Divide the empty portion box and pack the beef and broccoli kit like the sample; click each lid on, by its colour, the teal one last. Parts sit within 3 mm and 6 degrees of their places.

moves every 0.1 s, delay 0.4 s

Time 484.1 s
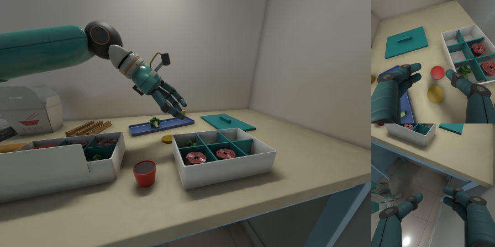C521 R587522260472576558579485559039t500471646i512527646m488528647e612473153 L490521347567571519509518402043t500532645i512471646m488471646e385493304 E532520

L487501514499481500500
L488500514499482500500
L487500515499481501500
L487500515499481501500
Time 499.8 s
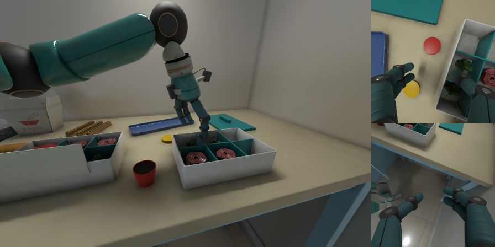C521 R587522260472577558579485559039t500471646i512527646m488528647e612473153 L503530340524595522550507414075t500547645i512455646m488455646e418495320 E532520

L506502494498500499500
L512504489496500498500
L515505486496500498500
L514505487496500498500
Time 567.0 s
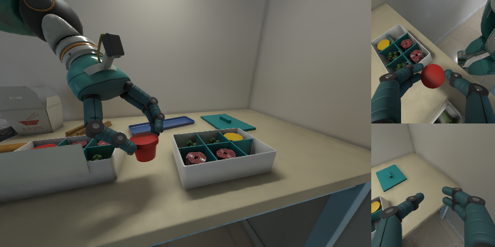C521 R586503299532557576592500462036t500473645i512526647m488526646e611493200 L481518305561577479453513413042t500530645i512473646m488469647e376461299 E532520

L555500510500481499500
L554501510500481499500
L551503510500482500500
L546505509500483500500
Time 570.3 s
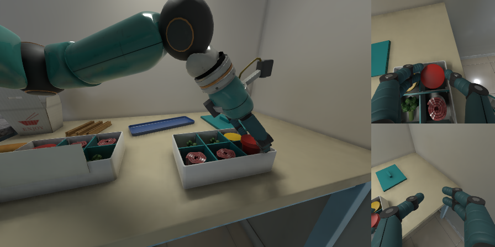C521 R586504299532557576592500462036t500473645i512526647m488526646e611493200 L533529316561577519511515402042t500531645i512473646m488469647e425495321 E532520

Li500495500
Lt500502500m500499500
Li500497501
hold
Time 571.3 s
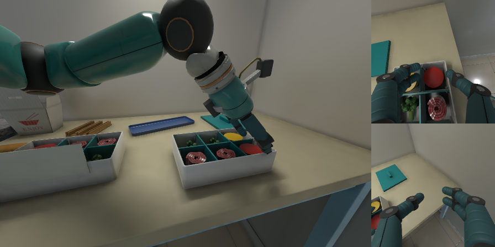C521 R586504299532557576592500462036t500473645i512526647m488526646e611493200 L533529316561577519511515402051t500534645i512467647m488466647e425495321 E532520

L500486500
L500493500
L500497500501500500500
hold
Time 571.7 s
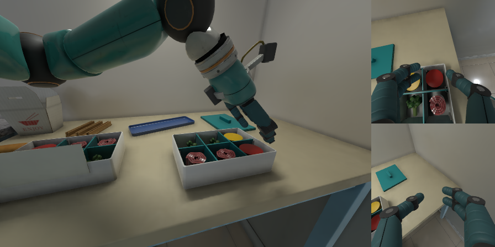C521 R586504299532557576592500462036t500473645i512526647m488526646e611493200 L533520316562577519511515402051t500535645i512467647m488466647e426489323 E532520

hold
R500493499 L499500508500500499500t500504500i500496500m500497500
R499484497 L498501518500499498500t500512500i500487500m500488500
R498472495 L497502531500499496500t500513500i500487500m500487500
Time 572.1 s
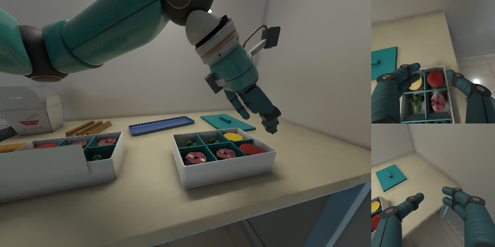C521 R586504299532557576592500462036t500473645i512526647m488526646e611493200 L533518316561577519511515402051t500535645i512467647m488466647e427488323 E532520

R498465494 L496503541500499495500
R498460494e503475508 L495503548500498494500
R498461494e503474508 L494504550500498494500
R498469495e502480507 L495504552501498494500i500499500
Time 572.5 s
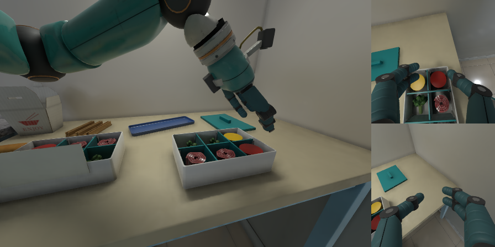C521 R585499298531557576592500462036t500473645i512526647m488526646e612490201 L532518321563575520512515402065t500542646i512460647m488460647e423489322 E532520

R499480497e500488505 L495504553501498494500
R500490498e500494502 L495503552501498493500
Re500497501 L495503552501498493500
R500501500 L496507551500498494500
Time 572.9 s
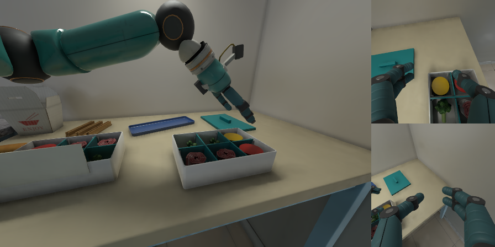C521 R584482296531557576592500462036t500473645i512526647m488526646e613481204 L530519342568570521516514402077t500548645i512454647m488453647e417489321 E532520

L499509549501498494500
L503517542501498495500
L507525532501498496500
L508524520
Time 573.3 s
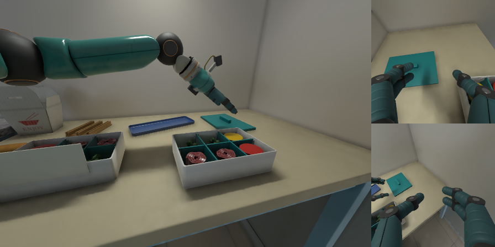C521 R588481289530557576593500463036t500473645i512526647m488526646e618482199 L531523357574563524521513403078t500548645i512453647m488453647e421494313 E532520

L508519510
L505509503
hold
L499500500
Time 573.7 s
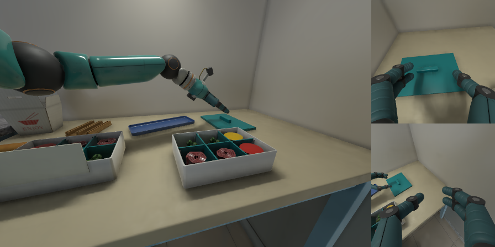C521 R588481289530557576593500463036t500473645i512526647m488526646e618481199 L533531374577557526524512404078t500548645i512453647m488453647e430500313 E532520

hold
hold
hold
L503504504
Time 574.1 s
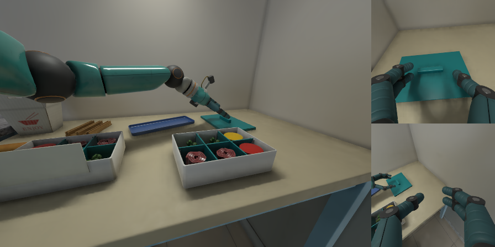C521 R588481289530557576593500463036t500473645i512526647m488526646e618481199 L534535375577557527524513404078t500548645i512453647m488453647e432501312 E532520

L507508508500499500500
L511511509
L512512508500499500500
L512510506
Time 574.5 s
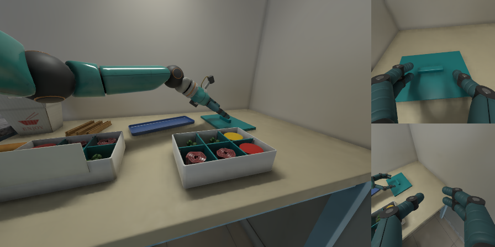C521 R588481289530557576593500463036t500473645i512526647m488526646e618481199 L535535376577557527524513404078t500548645i512453647m488453647e432501312 E532520

L510508504500499500500
L506504503
L502502501
hold
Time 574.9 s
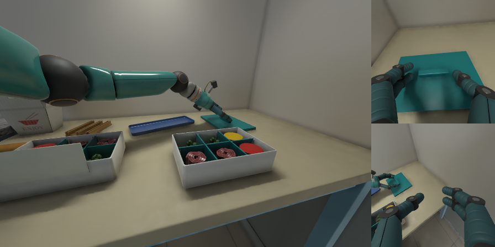C521 R588481289530557576593500463036t500473645i512526647m488526646e618481199 L539540379577557528525513404078t500548645i512453647m488453647e440503312 E532520

Lt500496500i500504500m500503500
Lt500488500i500512500m500511500
hold
Lt500501500i500505500m500506500
Lt500497499m500503499
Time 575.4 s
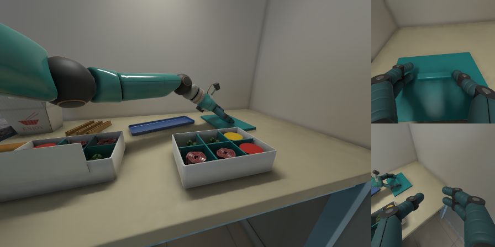C521 R588481289530557576593500463036t500473645i512526647m488526646e618481199 L541541380577557528526512404077t500548645i512453647m488453647e442503312 E532520

Lt500491499i500503499m500506499
Lt500486498i500506499m500508499
Lm500509499
Lt500486498i500508499m500516498
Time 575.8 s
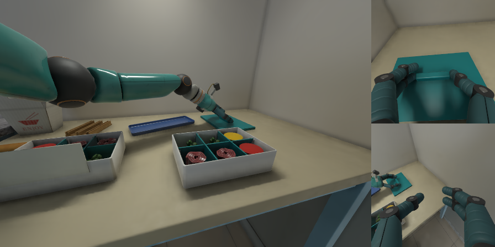C521 R588481289530557576593500463036t500473645i512526647m488526646e618481199 L541541380577557528526513404064t500543646i512463647m488459647e442503312 E532520

Lm500518498
Li500505499
L500498500m500519498
L500493500e499493502
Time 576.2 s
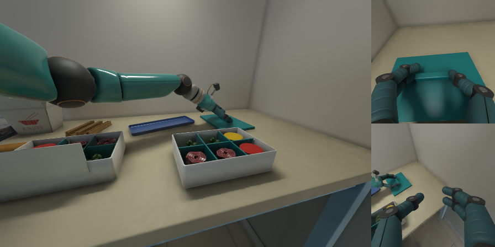C521 R588481289530557576593500463036t500473645i512526647m488526646e618481199 L541541380577557528526513404058t500538645i512468646m488457647e442503312 E532520

L500486500
L500476500
L499471499
L499465500
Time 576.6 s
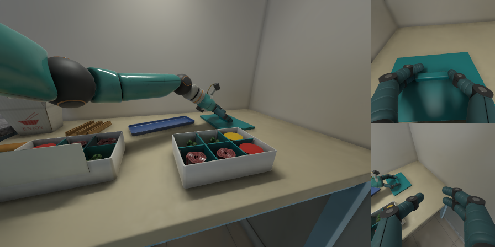C521 R588481289530557576593500463036t500473645i512526647m488526646e618481199 L541541380577557528526512404055t500538645i512474645m488457647e442502312 E532520

L500465500
L500473499
L500482500
L500491500
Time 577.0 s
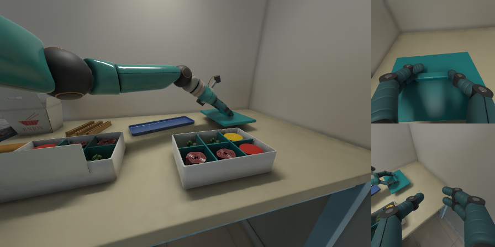C521 R584479295531557576592500462036t500473645i512526647m488526646e613479204 L538528386577557528525513404055t500538645i512474645m488457647e436494322 E532520

hold
hold
hold
B498498502
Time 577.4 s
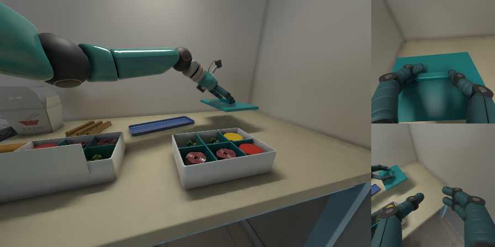C521 R584479295531557576592500462036t500473645i512526647m488526646e613479204 L538518386577557528525512404055t500538645i512474645m488457647e436490323 E532520

B491493510
B481485520
B471477530
B463471538
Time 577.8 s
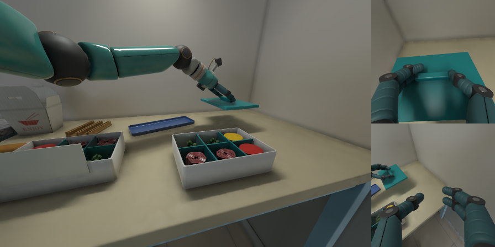C521 R584479295531557576592500462036t500473645i512526647m488526646e613479204 L538518386577557528525512404055t500538645i512474645m488457647e435490322 E532520

B459467543
B457466544
B458467544
B462469541
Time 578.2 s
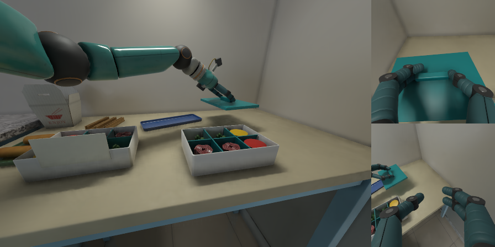C520 R586481290529557577594500465036t500473645i512526647m488526646e618481200 L537520380576557530528512405055t500538645i512474645m488457647e437493313 E532520

B468474534
B476481525
B486489516
hold
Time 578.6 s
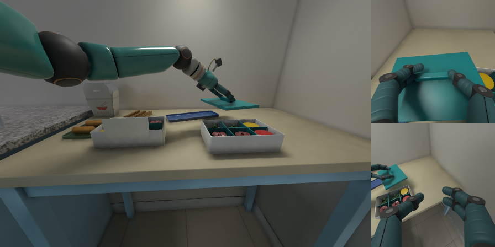C520 R586480293528557577594500466036t500473645i512526647m488526646e619480204 L536519382576557531529513405055t500538645i512474645m488457647e437492315 E532520

hold
hold
hold
hold
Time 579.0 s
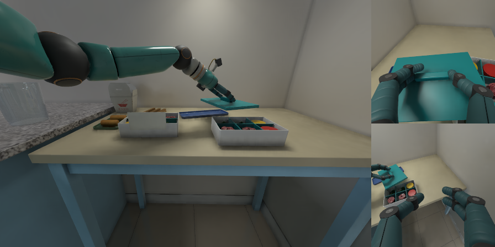C520 R586480294530557576593500463036t500473645i512526647m488526646e616481204 L539519385577557529526513404055t500538645i512474645m488457647e437492320 E532520

hold
hold
L503501501500497500500
L506500500500493500500
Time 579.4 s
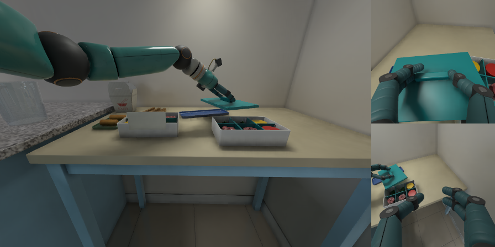C521 R590479290531557576593500463036t500473645i512526647m488526646e620479199 L543518381577557528526512404055t500538645i512474645m488457647e441491316 E532520

L510500498500488500500
L513501497500484500500
L515501495500482500500
L514501493499481500500
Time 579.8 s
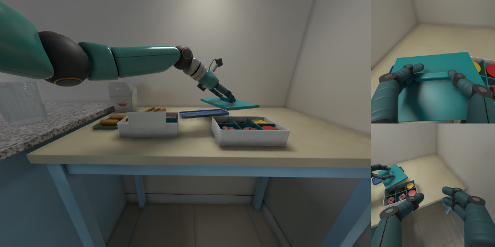C520 R586480294531557576593500463036t500473645i512526647m488526646e616480203 L540519385576557532530512406055t500538645i512474645m488457647e438492320 E532520

L513500491499480500500
L511500490500480500500
L509500488500480499500
L507501486500480499500e522506495
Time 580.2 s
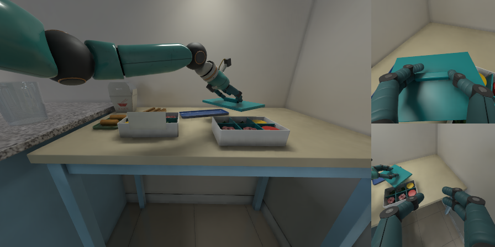C520 R586480294531557576593500463036t500473645i512526647m488526646e616480203 L546520383565558550553512416055t500538645i512474645m488457647e442492320 E532520

L506501483500480500500
L505500480500480500500
L503501476500481500500
L502501474500481500500
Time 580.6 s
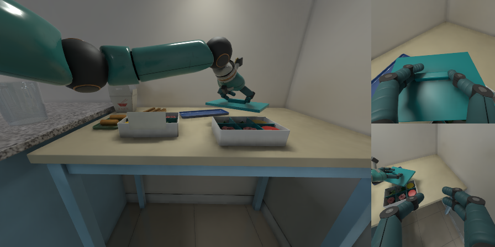C520 R586480294531557576593500463036t500473645i512526647m488526646e616480203 L550520378548558566575512435055t500538645i512474645m488457647e451496318 E532520

L500501472500480500500
L498501469500480500500e530513483
L496501468500481500500e529520478
L495503469499483500500e527522476
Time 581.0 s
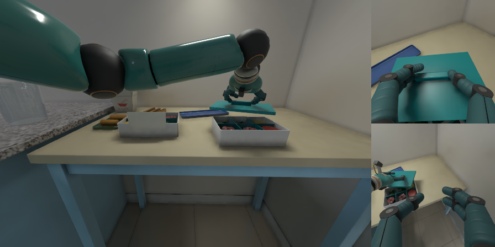C520 R586480294531557576593500463036t500473645i512526647m488526646e616481203 L551521369527557577590512459055t500538645i512474645m488457647e462498314 E532520

L495507476499487500500e521520478
L497511485500491500500e513517482
L498508493e506510490
hold
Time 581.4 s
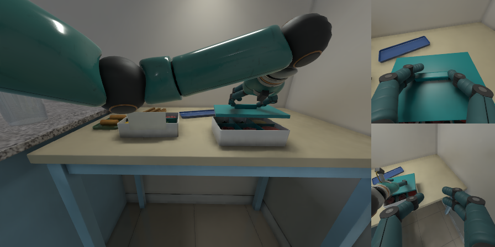C520 R586480294531557576593500463036t500473645i512526647m488526646e616481203 L549521355506557582598512485055t500538645i512474645m488457647e474506306 E532520

hold
hold
L500502500500500501500
L500505499501499502500e503505495
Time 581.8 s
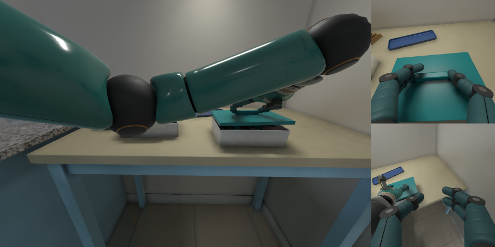C520 R586480294531557576593500463036t500473645i512526647m488526646e616480203 L548524351499557582599512493055t500538645i512474645m488457647e477510301 E532520

L501507499501499502500e504508492
L501507499501500502500e503508492
hold
L500501499
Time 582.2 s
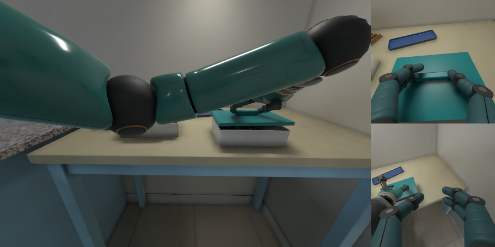C520 R586480294531557576593500463036t500473645i512526647m488526646e616481203 L548525351498557582599513493055t500538645i512474645m488457647e478511300 E532520

hold
R500500500
hold
L500499499
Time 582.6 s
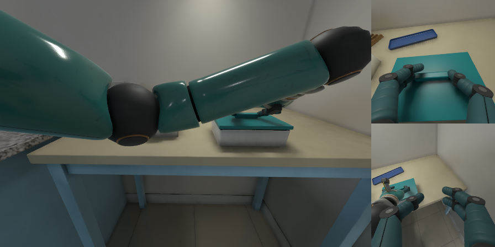C520 R586480294531557576593500463036t500473645i512526647m488526646e616480203 L548527351497556583599515493055t500538645i512474645m488457647e478513298 E532520

L500500499e502504496
L500502499e503507493
L500504499e502507493
L500503500e502506494
L500503500e502505495
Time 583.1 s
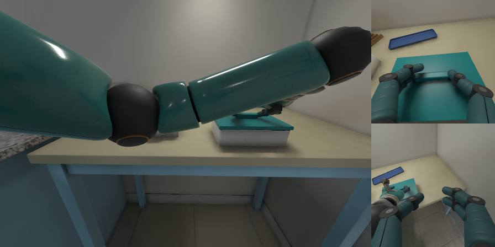C520 R586480294531557576593500463036t500473645i512526647m488526646e616480203 L548527350497556583599515493055t500538645i512474645m488457647e478514297 E532520

Le501504497
hold
hold
L500503500
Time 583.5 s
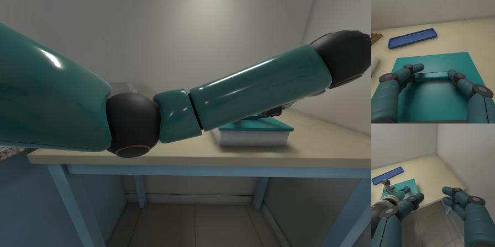C520 R586480294531557576593500463036t500473645i512526647m488526646e616481203 L548529350497556583599515493055t500538645i512474645m488457647e479517295 E532520

L500507500e501506494
L500510500e501509491
L500512500e501509492
L499516500
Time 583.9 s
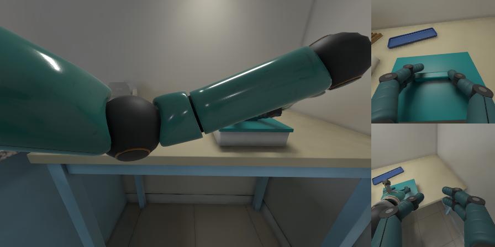C520 R586480294531557576593500463036t500473645i512526647m488526646e616480203 L548529350497556583599515493055t500538645i512474645m488457647e479517294 E532520

L499516501
L499516501498499501500t500487498m500517499
hold
hold
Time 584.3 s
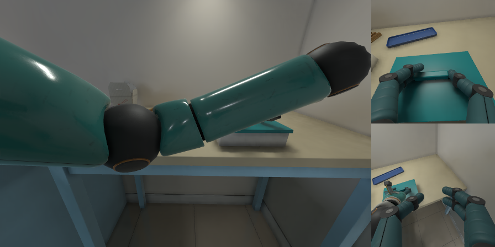C520 R586481294531557576593500463036t500473645i512526647m488526646e616481203 L549531350498555584599515493054t500537645i512474645m488456646e480520292 E532520

L497513501
L497509501
L497504501
L497499501
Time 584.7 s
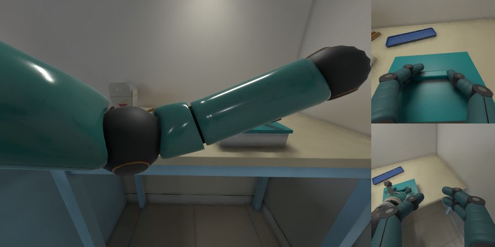C520 R587481294530557576593500463036t500473645i512526647m488526646e616481204 L549531350498554584599513494054t500535645i512474645m488454646e480520292 E532520

L498495501
L498494500
hold
hold
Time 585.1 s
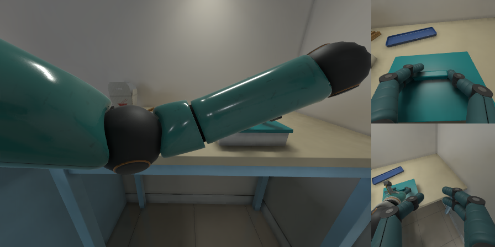C521 R590479291530557576593500463036t500473645i512526647m488526646e620479200 L552530347497556583599514494054t500536645i512474645m488455647e483519288 E532520

hold
hold
hold
hold
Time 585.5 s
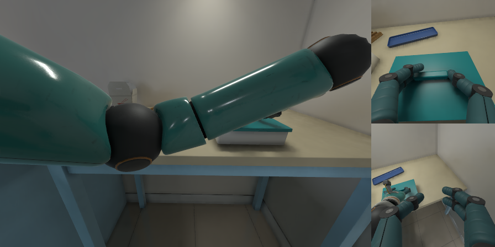C521 R590478290531557576593500463036t500473645i512526647m488526646e620479200 L552528347496556583599515494054t500536645i512474645m488455647e484518288 E532520

L500501500
L500502500
L500503499
L500502499
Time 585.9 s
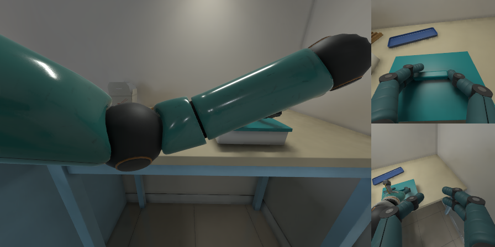C521 R590478290531557576593500463036t500473645i512526647m488526646e620479200 L552528347496556583599515494054t500536645i512474645m488455647e484518288 E532520

L500502499
hold
L500501499
hold
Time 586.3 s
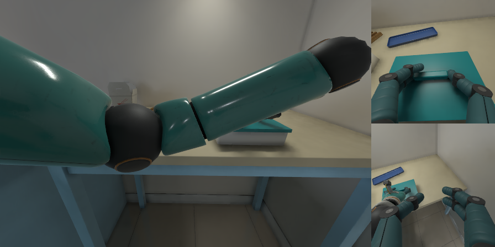C521 R590479290531557576593500463036t500473645i512526647m488526646e620479200 L552529347496556583599515494054t500536645i512474645m488455647e483518288 E532520

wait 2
L500501499
L500502499
hold
Lt500491499m500514499
Lt500497500m500505500
Lt500501500i500499500m500499500
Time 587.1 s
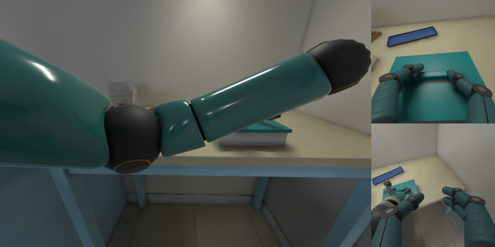C521 R590479290531557576593500463036t500473645i512526647m488526646e620479200 L552530347497556583599515494054t500536645i512474645m488454647e483519288 E532520

L500502500t500502500i500498500m500498500
L500502500t500504500i500496500m500497500
Lt500505500i500495500m500496500
Lt500511500i500484501m500493500
Lt500513500i500485501m500496499
Lt500513500m500500499
Lt500511500m500504499
L500501500t500509500i500497500m500506500
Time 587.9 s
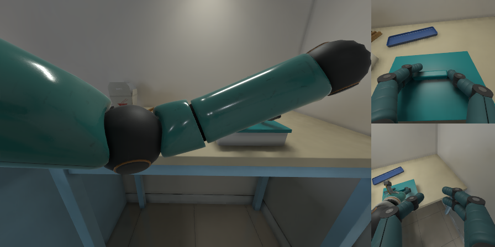C521 R590479290531557576593500463036t500473645i512526647m488526646e620479200 L552530347497556583599515494061t500538645i512470645m488450647e483519288 E532520

L500495500m500506500
L499487500
L495473499t500499500e503495501
L490464496t500495500e503495501
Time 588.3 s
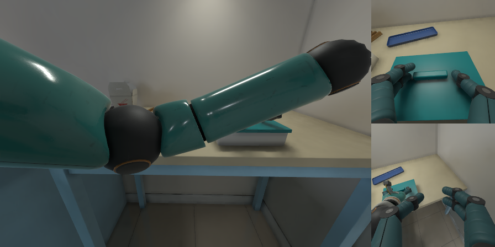C521 R590479290531557576593500463036t500473645i512526647m488526646e620479200 L552529347497556583599514494077t500547645i512456646m488449646e483519288 E532520

L485461493t500494500e501496502
L483464492e502500498
L485472494e504502494
L489482496e505503492
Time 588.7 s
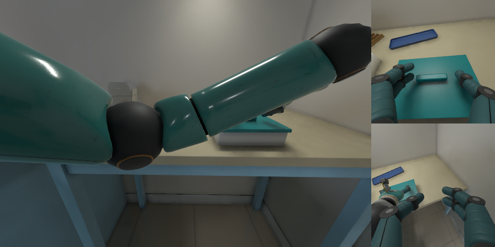C521 R590479290531557576593500463036t500473645i512526647m488526646e620479200 L550521346497556583599515494080t500552645i512455646m488454646e484517289 E532520

L494491498e503502495
hold
hold
hold
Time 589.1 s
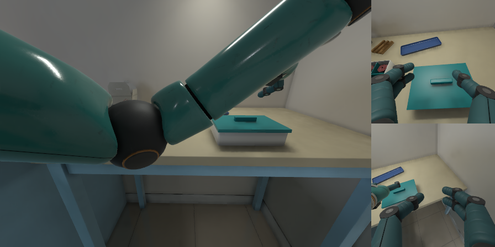C520 R586480294531557576593500463036t500473645i512526647m488526646e616480203 L541509346497556582599515493075t500547645i512455646m488454646e482518290 E532520

hold
hold
hold
hold
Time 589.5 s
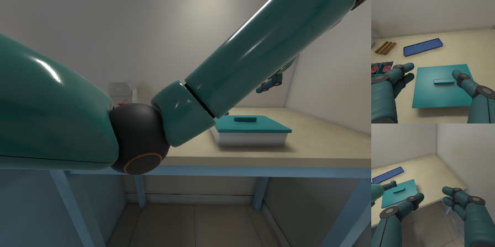C520 R586480294531557576593500463036t500473645i512526647m488526646e616480203 L540508346497556582599515493075t500547645i512455646m488454646e483519290 E532520

hold
hold
hold
hold
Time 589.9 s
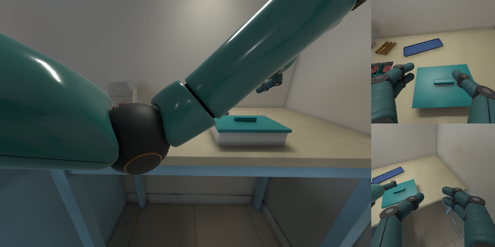C520 R586480294531557576593500463036t500473645i512526647m488526646e616480203 L540508346497556583599515494075t500547645i512455646m488454646e483519290 E532520

hold
hold
hold
hold
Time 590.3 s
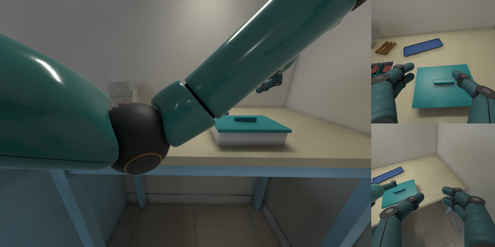C520 R586480294531557576593500463036t500473645i512526647m488526646e616480203 L540508346497556583599515494075t500547645i512455646m488454646e483519290 E532520

done
